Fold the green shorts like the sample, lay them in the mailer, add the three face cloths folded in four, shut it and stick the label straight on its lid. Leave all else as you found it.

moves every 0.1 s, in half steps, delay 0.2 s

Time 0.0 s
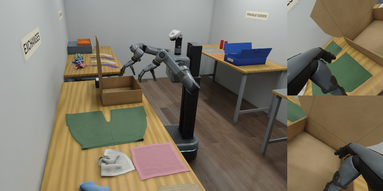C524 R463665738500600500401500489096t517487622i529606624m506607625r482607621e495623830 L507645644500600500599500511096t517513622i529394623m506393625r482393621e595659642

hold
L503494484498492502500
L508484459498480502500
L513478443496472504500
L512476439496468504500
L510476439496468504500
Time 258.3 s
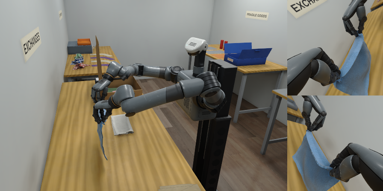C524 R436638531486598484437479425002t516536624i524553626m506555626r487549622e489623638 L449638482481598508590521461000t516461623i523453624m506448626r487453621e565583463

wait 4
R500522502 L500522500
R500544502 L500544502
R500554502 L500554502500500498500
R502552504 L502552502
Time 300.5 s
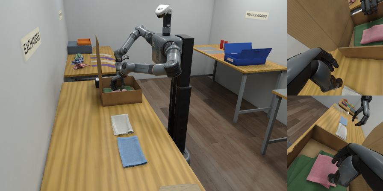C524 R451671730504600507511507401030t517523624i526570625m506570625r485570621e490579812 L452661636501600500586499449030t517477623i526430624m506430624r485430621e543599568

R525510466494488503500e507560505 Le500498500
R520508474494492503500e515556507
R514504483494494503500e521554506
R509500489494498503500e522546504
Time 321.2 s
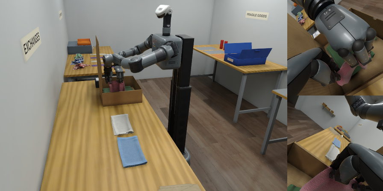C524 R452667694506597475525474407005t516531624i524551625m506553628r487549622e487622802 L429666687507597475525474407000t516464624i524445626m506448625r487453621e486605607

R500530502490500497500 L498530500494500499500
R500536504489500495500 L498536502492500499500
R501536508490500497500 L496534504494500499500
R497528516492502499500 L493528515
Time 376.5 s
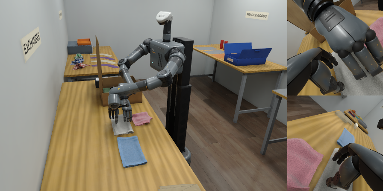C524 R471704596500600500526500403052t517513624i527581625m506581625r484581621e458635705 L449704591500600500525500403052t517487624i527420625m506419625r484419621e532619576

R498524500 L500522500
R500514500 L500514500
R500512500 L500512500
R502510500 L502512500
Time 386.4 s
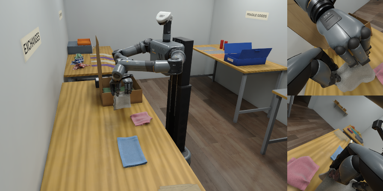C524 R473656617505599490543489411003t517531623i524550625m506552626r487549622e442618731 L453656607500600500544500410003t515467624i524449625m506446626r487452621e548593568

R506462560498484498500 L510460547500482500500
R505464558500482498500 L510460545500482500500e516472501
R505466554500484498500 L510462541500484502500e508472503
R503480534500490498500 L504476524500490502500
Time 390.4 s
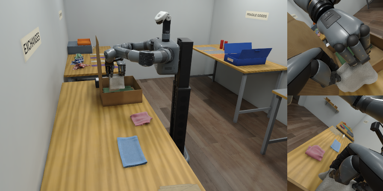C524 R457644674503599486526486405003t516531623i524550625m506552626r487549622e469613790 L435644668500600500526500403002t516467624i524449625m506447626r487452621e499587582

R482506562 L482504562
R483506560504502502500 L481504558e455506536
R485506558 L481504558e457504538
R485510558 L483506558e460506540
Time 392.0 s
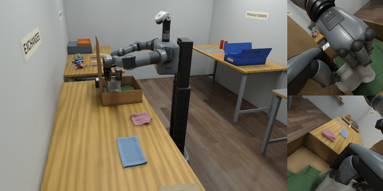C524 R447670711501600496525496403003t516531623i524550625m506552626r487549622e487616808 L425669706500600500526500403002t516467624i524449625m506447626r487452621e475603607

R500502500
hold
hold
hold
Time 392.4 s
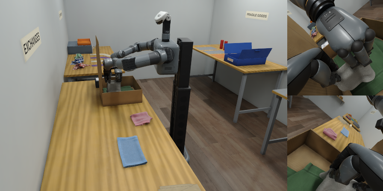C524 R446672712501600496525496403003t516531623i524550625m506552626r487549622e487616808 L424671706500600500526500403002t516467624i524449625m506447626r487452621e475603607

hold
hold
L500498498
hold
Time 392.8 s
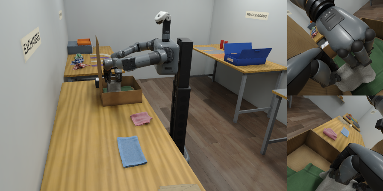C524 R446672712501600496525496403003t516531623i524550625m506552626r487549622e487616808 L424671706500600500526500403002t516467624i524449625m506447626r487452621e475603607

hold
hold
hold
hold
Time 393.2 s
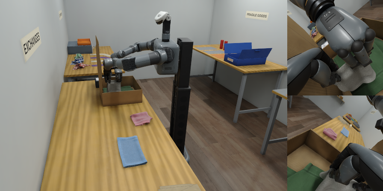C524 R447672712501600496525496403003t516531623i524550625m506552626r487549622e487616808 L425671706500600500526500403002t516467624i524449625m506447626r487452621e475603607

hold
hold
hold
R496498518 L494496517
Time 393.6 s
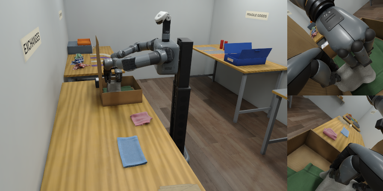C524 R447672712501600496525496403003t516531623i524550625m506552626r487549622e487616808 L425671706500600500526500403002t516467624i524449625m506447626r487452621e475603607

R490496539 L487494537e483496532
R487496549 L484492548e480492540
R487496549 L487492549
R488496547 L486494545
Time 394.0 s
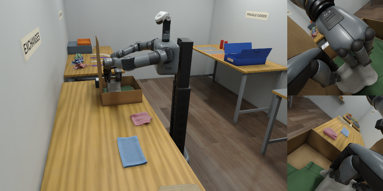C524 R445671717501600496525496403003t516531623i524550625m506552626r487549622e490614811 L423671711500600500526500403002t516467624i524449625m506447626r487452621e472603613

R488496543 L486494541
R491500537 L489498535
R493504529 L490504527498500500500
R492508527 L492506525
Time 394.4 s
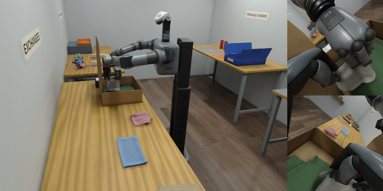C524 R442670727501600496525496403003t516531623i524550625m506552626r487549622e494611814 L420670721500600500526500403002t516467624i524449625m506447626r487452621e468604622

R494508525 L492506525496500500500
R494508525 L492506525
R494508525 L492506525498502500500
R497514514 L495512513496502498500
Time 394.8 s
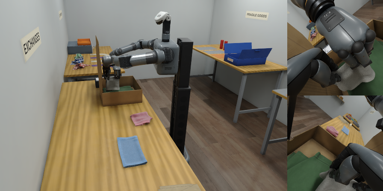C524 R441672733501600496525496403003t516531623i524550625m506552626r487549622e496611815 L419672727501600498526497403002t516467624i524449625m506447626r487452621e467605629

R500518500e498500498 L498516498496500498500
R503520492 L501520490496500500500
R503520490 L501520488496500500500
R506516481 L504516480496500498500
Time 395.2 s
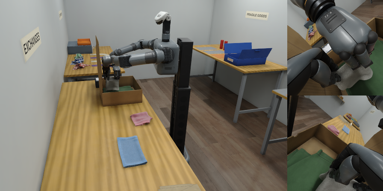C524 R440675735501600496525496403003t516531623i524550625m506552626r487549622e496611815 L418675730501600495525495403002t516467624i524449625m506447626r487452621e466606632

R509512471 L507510471494500499500
R511510465 L509510465494500499500
R511508465 L509510463494500499500
R511508465 L507508463494500499500
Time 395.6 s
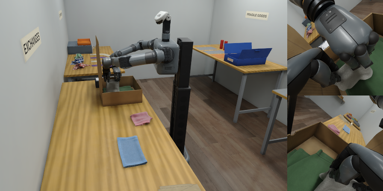C524 R441679731501600496525496403003t516531623i524550625m506552626r487549622e494614813 L420678725502600491525491404002t516467624i524449625m506447626r487452621e467606629

R511512465 L509510465494500499500e501490484
R511518467 L509516467494500499500
R511522467502500502500 L507522467
R511524467 L507524467498500498500t506461482
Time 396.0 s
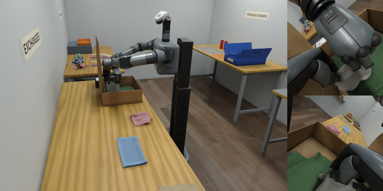C524 R443681723501600496525496403003t516531623i524550625m506552626r487549622e492617811 L421680718503599487525486404002t516467624i524449625m506447626r487452621e468605625

R511524467502500502500 L509524467
R511526467 L509526465498500498500
R511524467502500500500 L507526467
R509526469504500500500 L507526467496502500500
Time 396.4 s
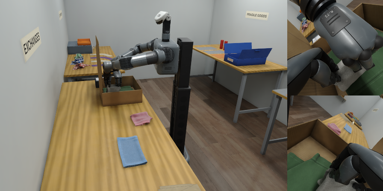C524 R445686717500600498526498403003t516531623i524550625m506552626r487549622e489622807 L423686711504599485525485404002t516467624i524449625m506447626r487452621e469607620

R509526469 L507526467
R511526469 L507524469498500498500
R511524471 L507524469498500498500
R510524473 L507524471
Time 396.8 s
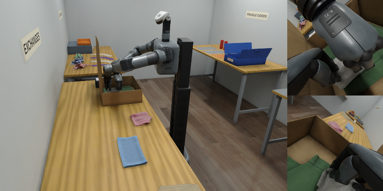C524 R447692710501600500526499403003t516531623i524550625m506552626r487549622e486627803 L425692705504599483525483405002t516467624i524449625m506447626r487452621e471609616

R510526473 L507524471498500500500
R509526471 L507526471
R509526471e490514481 L507526469496500498500e505500489
R509526471 L507524471
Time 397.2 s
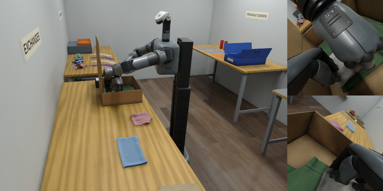C524 R448697704500600500526499403003t516531623i524550625m506552626r487549622e485631799 L426697699505598482525481405002t516467624i524449625m506447626r487452621e473611613

R508522473 L506522473498500500500
R506514483 L502514482
hold
hold
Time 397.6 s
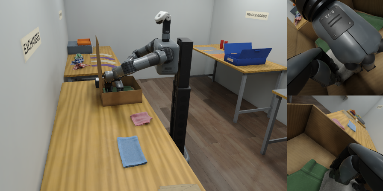C524 R450703699501600500526499403003t516531623i524550625m506552626r487549622e483634795 L428702693505598480525480405002t516467624i524449625m506447626r487452621e474612611

hold
R501482506 L498482502502500500500
R499464510 L497464506506500501500
R499456512t506537484 L497454508508500503500
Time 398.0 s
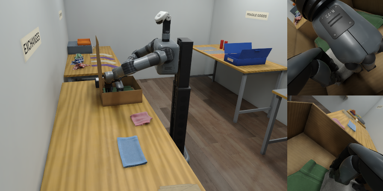C524 R450702699500600499526499403003t516531623i524550625m506552626r487549622e483633796 L428702693505598481525480405002t516467624i524449625m506447626r487452621e474611611

R499456512 L497454510508500503500
R499456512 L497454510508500503500
R497456514 L495454511510500503500
R494454523 L494450519510500501500
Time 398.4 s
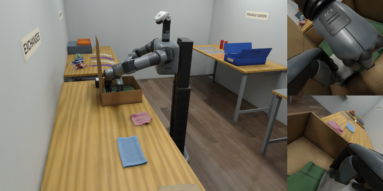C524 R449693701500600499526499403003t516531624i524550625m506552626r487549622e484628800 L427693696503599486525486404002t516467624i524449625m506447626r487452621e475608608

R493450531 L491446529508500501500e494478505
R491446537 L489444535508502503500e491480511
R492446539 L489444537510502503500e495482507
R491448537 L491444535510500503500
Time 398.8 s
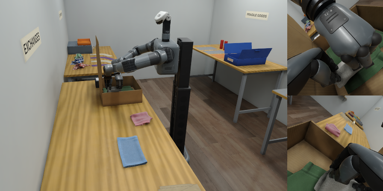C524 R448682707500600500526500403003t516531624i524550625m506552626r487549622e485622805 L426682701502600493525493404002t516467624i524449625m506447626r487452621e474604608

R491452537 L489448535508500503500
R488470545 L488468543
R485492554 L485488552502500500500
R483502560 L481496558
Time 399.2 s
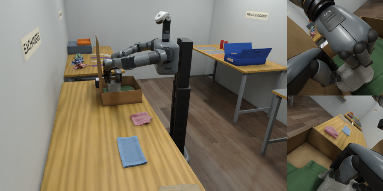C524 R445671715500600499526500403003t516531624i524550625m506552626r487549622e489615810 L423671710500600499525500403002t516466624i524449625m506447626r487452621e472602612

R483502560e522474520 L483498560
R485500558 L483498558
R485500556 L485498556
R485500558502502500500 L485498554e489500553
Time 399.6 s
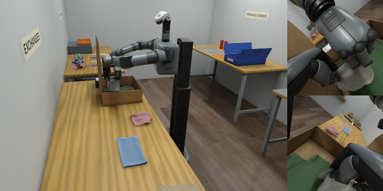C524 R442671728500600499526499403003t516531624i524550625m506552626r487548622e494610814 L420671723500600500525499403002t516466624i524449625m506447626r487452621e468604624

R485500558 L483498554e491500555
R485502558 L483500556e493504559
R485502560 L483500558
R485502560 L483500558
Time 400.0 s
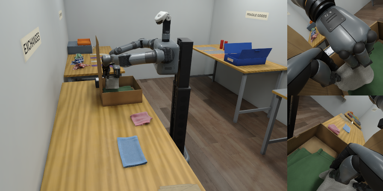C524 R439671741500600500525500403003t516531624i524550625m506552626r487548622e498607817 L417670735500600500525500403002t516466624i524449625m506447626r487452621e466605637

R487502553 L485500552
R493512531504500502500 L491510531502500502500
R499524508506500501500 L497524506504500504500
R501530494508500501500 L499530492506500503500
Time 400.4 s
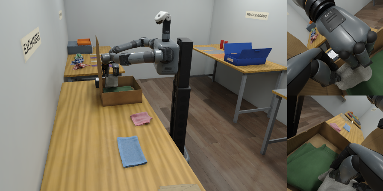C524 R436672753500600500525500403003t516531624i524550625m506552626r487548622e500605818 L414671747500600500525500403002t516466624i524449625m506447626r487452621e466607649

R501530488508500503500 L499530488506500501500
R504522480513500505500 L502522480508500501500
R510514473516500504500 L507514471510500503500e500508452
R511510467519500506500 L509510467513500505500e501506446
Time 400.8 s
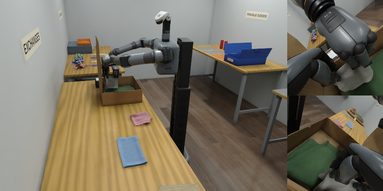C524 R436678752498600506525506403003t516531624i524550625m506552626r487548622e499608817 L414677746499600504525504403002t516466624i524449625m506447627r487452621e467611646

R513510463521500506500m500486492 L509510463512500503500
R513510463521500506500 L509512463512500503500m500516492
R511512463520500504500 L509512465512500503500
R511518465521502506500 L509518465512500503500
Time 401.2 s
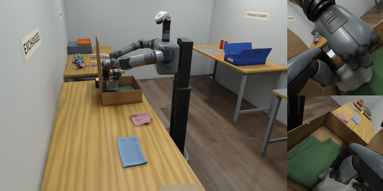C524 R437680746494598520525521405003t516531624i524549625m506551626r487548622e495610814 L416679740497599513525513404002t516466624i524449625m506447627r487452621e467613635

R513522463523500506500 L509522463512500503500
R512524461523500506500 L509524463512500503500
R512526461525500508500 L509526463513500505500i498523489
R513526463525500508500t506538483 L509526463513500505500t506462482
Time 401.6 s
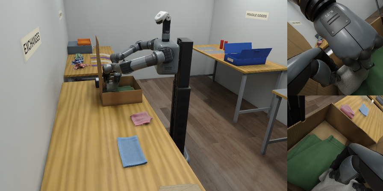C524 R439684739491593535524537410003t515530624i524549624m506551626r487548621e488615809 L417683734495598521525522406002t516466624i524449625m506446627r487452621e470618625

R511524463523500508500 L509526463510500503500
R509524471517500506500m500487493 L507522471508500501500
R508520479513500505500 L504520478506500501500
R508518483510500503500 L504518484506500501500e507508487
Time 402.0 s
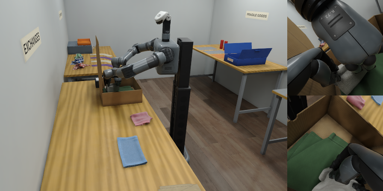C524 R441689732487585551522553418003t515530624i524549624m506551625r487548621e482621801 L419689727492595529524530408001t516466624i524449625m506447627r487452621e474623618

R507518485508500503500 L503518486504500502500
R505512489 L501510488
hold
hold
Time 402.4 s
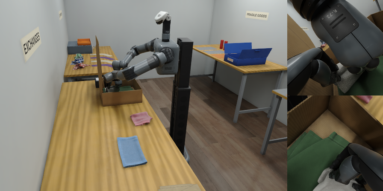C524 R442693729485581557521559422003t515530624i524548624m506551625r487548621e479624798 L420693724491594533524534409001t516466624i524449625m506447627r487452621e475624616

L500500498
R502496498 L500498498
R502482496490500497500 L501484494494500499500
R503468492482500496500e510478521 L501468490488500497500
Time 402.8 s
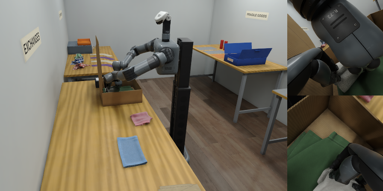C524 R442693729485581557521559422003t515530624i524548624m506551625r487548621e479624798 L420693724491594533524534409001t516466624i524449625m506447627r487452621e475624616

R505460491477500494500 L501460490486500497500
R505460491475500494500 L503460490486500497500
R505460489475502494500 L503462488486500495500
R505460489477502492500 L503462486486500495500
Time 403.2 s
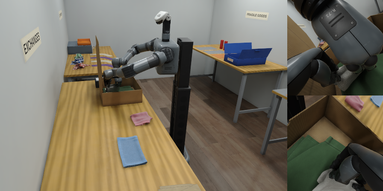C524 R442686727488590543523544413003t515530624i524549624m506551626r487548621e482620803 L420685722494597523525524406001t516466624i524449625m506447627r487452621e473617615

R504462484477500492500 L504462482486500495500
R506466479475500492500 L506464477486500495500t506461481
R508466477475500494500 L506464475486500495500
R510466477475500494500 L508464473484502497500
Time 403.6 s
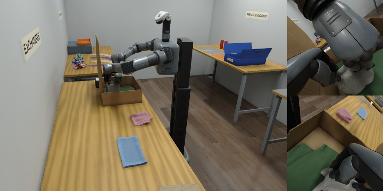C524 R443678723493596526525527407003t515531624i524549625m506551626r487548622e485617806 L421678718497599513526513404001t516466624i524450625m506447627r487452621e472610614

R508464475475500492500m500486492 L508464473484502497500
R510468473475500492500 L508468473486500495500e499462492
R511482465475500492500 L511480463487500495500e506468481
R514494455475502492500 L513494451492500497500e513480471
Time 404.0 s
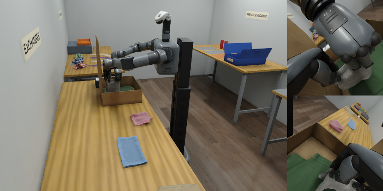C524 R445671718497600508526509404003t515532624i524550625m506552626r487548622e487617808 L423671712499600502525502403001t516467624i524450625m506448626r487452621e472602612

R515498448475500492500 L515500444494500499500
R515500446475500492500 L515502444492500499500
R517502446475500492500 L515502444492500497500
R515502450475500494500 L515502446492500497500
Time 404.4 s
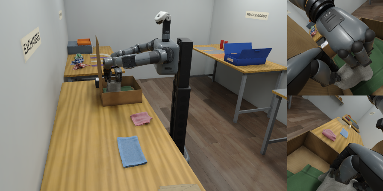C524 R448671707503599490525490404003t515532623i524551625m506553627r487548622e488622806 L426670701500600496525496403001t516467624i524450625m506448626r487452621e475599605

R515500450473500494500 L515502446492500497500
R516504452475500492500e505528489 L515504448494500497500
R511514471479500494500 L509512469492502497500
R503524492484502496500 L503524490490502497500
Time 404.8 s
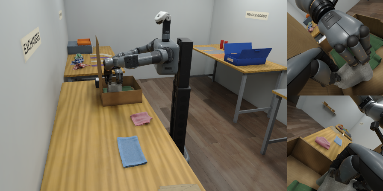C524 R450671696507596472525471407003t515533623i524551625m506553627r487549622e488629803 L428671690502600491526491404001t516467624i524450625m506448626r487452621e480597598

R500528502484502496500 L498528504490500497500
R501528508486500495500 L497528508490500499500
R497520514490500497500 L497520514492500499500
R496512520492500499500 L494512521492500499500
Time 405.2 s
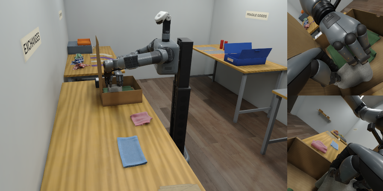C524 R451677696510592462523460411003t515534623i524552625m506554627r487549622e492634803 L429676690504599484525483405001t516467624i524450625m506448626r487452621e478599601

R494510525494500499500 L492508527492500499500
R495510529494500499500 L493508529492500497500e479498536
R493510531494500499500e513502509 L493508529494500497500e479498538
R493510529494500497500 L493508529494500499500
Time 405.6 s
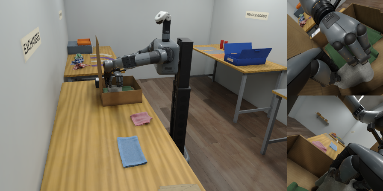C524 R449679701511590457523456413003t515534623i524552625m506554627r487549622e495636805 L427679695506597478525477406001t516467624i524450625m506448626r487452621e473599609

R492514527m500483491 L492514527494500499500
R494520525 L492520525494500499500
R494520525 L490520527494500499500
R494522527 L490520527494500499500
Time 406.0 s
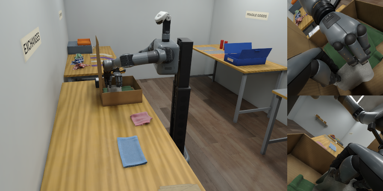C524 R448682707512588454522453415003t515534623i524552625m506554628r487549622e498636806 L426682701507596474524473407002t515467624i524450625m506448626r487452621e470601617

R493522529 L493522529494500501500
R493522529 L493522529494500501500
R494522527 L492520527494502499500
R494522527 L492520527496502498500
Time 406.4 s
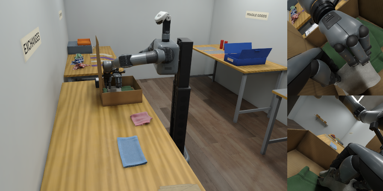C524 R446687713512588454522453415003t515534623i524552625m506554628r487549622e500637806 L424687707508595469524468408002t515467625i524450625m506448626r487452621e467604626

R494522527 L492522527496500500500
R494524527 L492524525
R494524525 L492522525498500500500
R494524525 L492522525
